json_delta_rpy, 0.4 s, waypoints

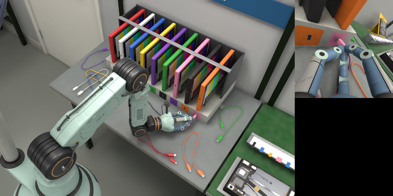R 550 -198 41, 78 -60 -16, -60 -80 6, 0, tips 0 -6 147, 7 4 147, -7 4 148. Base. Camera -185 -526 1205, 48 38 -79, 61 -79 -1

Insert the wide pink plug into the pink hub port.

{"arm": {"position": {"x": 5.1, "y": 0.3, "z": -1.4}, "rotation": {"roll": -1.4, "pitch": 0.7, "yaw": 0.4}, "thumb": {"thumb_x": 0.0, "thumb_y": 6.9, "thumb_z": -3.1}, "index": {"index_x": -9.2, "index_y": -4.6, "index_z": -4.9}, "middle": {"middle_x": 10.1, "middle_y": -5.2, "middle_z": -5.5}}, "base": {"forward": -0.1, "left": 0.9, "turn_left": 0.0}}
